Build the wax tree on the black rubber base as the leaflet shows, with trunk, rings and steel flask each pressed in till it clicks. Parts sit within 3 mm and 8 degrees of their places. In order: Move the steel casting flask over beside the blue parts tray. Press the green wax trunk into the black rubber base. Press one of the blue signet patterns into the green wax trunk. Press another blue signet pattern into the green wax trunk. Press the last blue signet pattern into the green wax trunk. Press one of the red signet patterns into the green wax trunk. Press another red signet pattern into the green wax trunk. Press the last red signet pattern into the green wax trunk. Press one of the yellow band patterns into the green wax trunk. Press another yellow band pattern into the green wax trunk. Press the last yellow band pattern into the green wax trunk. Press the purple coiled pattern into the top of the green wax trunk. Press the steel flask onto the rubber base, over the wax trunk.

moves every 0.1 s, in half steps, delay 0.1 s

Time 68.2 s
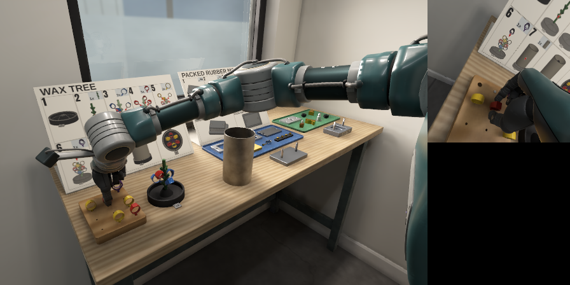C524 R439591371498600501449498586005t515532624i516561626m507544574r490540566l478539560e527526384

Rt500504500i500495500
Rt500504500i500495500
Rt500504500i501494500
Rt500504500i501495499
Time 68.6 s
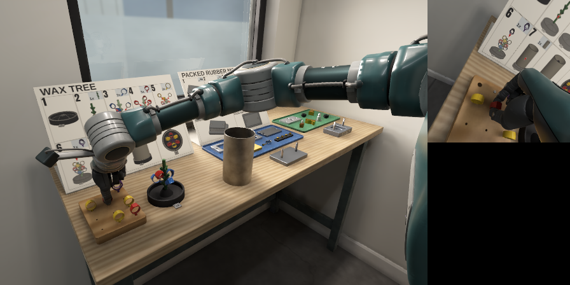C524 R438591371498600501449498586000t515537624i516555626m507544574r490540566l478539560e527526384

Rt500502499
Rt501507497i501493497m500500498r500501498l501500498
Rt501512495i502488495m500500497r500500497
Ri502488495m500500497l501500497
